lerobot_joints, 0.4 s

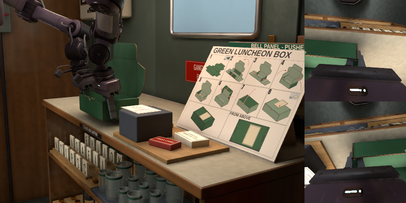R joints 69 32 -99 97 -66 -29 152, 450 -103 892, 18 0 -98, 2 100 0, 9. L joints 68 33 -98 97 -66 -30 149, 447 108 890, 18 0 -98, 2 100 0, 9. Torso joints 857. Base. Camera -71 -1218 1161, 51 84 -18, 85 -52 0
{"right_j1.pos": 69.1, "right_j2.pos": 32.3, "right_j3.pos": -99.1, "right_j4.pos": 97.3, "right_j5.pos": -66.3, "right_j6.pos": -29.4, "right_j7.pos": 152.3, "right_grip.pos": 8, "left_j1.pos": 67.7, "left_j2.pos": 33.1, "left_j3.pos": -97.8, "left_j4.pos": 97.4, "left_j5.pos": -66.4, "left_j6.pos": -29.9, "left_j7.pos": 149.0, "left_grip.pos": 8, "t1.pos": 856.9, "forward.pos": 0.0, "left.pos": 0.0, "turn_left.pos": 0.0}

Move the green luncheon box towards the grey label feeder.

{"right_j1.pos": 69.1, "right_j2.pos": 32.4, "right_j3.pos": -99.1, "right_j4.pos": 97.4, "right_j5.pos": -66.2, "right_j6.pos": -29.3, "right_j7.pos": 152.4, "right_grip.pos": 7, "left_j1.pos": 67.7, "left_j2.pos": 33.0, "left_j3.pos": -97.8, "left_j4.pos": 97.5, "left_j5.pos": -66.4, "left_j6.pos": -30.1, "left_j7.pos": 149.2, "left_grip.pos": 0, "t1.pos": 856.9, "forward.pos": 0.0, "left.pos": -0.7, "turn_left.pos": 0.0}
